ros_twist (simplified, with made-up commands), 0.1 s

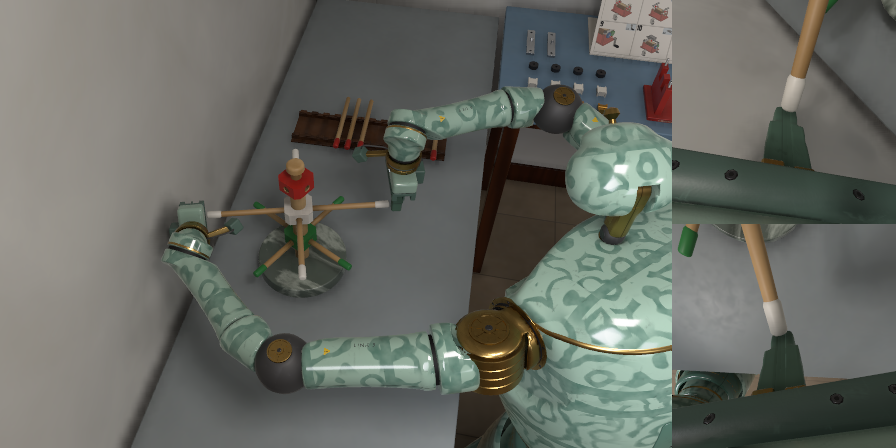R 532 99 181, 2 3 -100, 88 -48 0, 0. L 731 459 184, 78 -39 -49, -43 24 -87, 0. Base. Camera -174 692 1232, 54 -34 -77, -54 -84 -1

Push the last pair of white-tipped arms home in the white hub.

right_twist: {linear: {x: 0.012, y: 0.010, z: -0.007}, angular: {x: 0.00, y: 0.00, z: 0.00}}
right_gripper: {position: 0.000}
left_twist: {linear: {x: -0.008, y: -0.020, z: -0.006}, angular: {x: 0.00, y: 0.00, z: 0.00}}
left_gripper: {position: 0.000}
cmd_vel: {linear: {x: 0.000, y: 0.000}, angular: {z: 0.00}}
